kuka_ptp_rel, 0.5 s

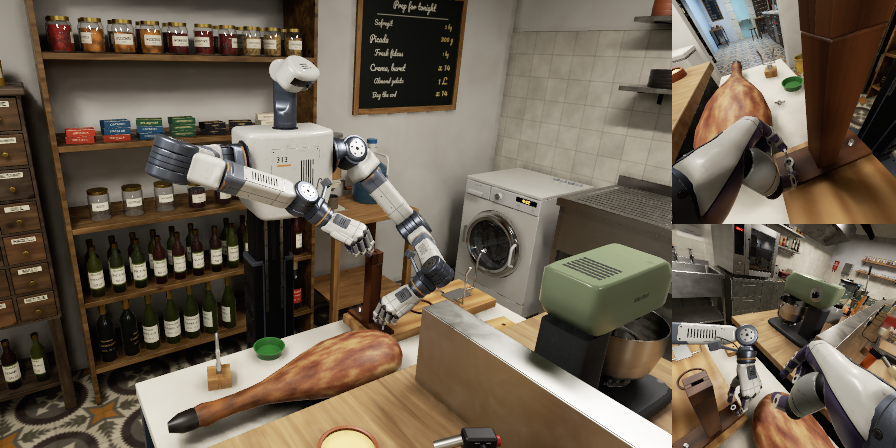R joints 109 34 -117 126 -139 31 -80, 444 49 335, -8 44 -90, 83 52 18, 13, tips 15 27 124, 15 66 125, 6 43 74, -10 40 66, -21 39 60. L joints 27 35 -37 87 86 -89 -51, 413 162 87, -42 -2 -91, -5 100 0, 21, tips 15 -22 124, 15 -71 125, 6 -45 63, -11 -43 56, -22 -42 51. Torso joints 818. Base. Camera 1429 -593 841, -82 46 -34, 49 87 3

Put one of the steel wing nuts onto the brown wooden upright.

R: PTP_REL {A1 0.00, A2 0.01, A3 -0.03, A4 -0.05, A5 0.03, A6 -0.07, A7 -0.04}
L: PTP_REL {A1 0.54, A2 -0.75, A3 -0.64, A4 -1.96, A5 -0.27, A6 -0.52, A7 -0.22}
L: GRIP(6.4)
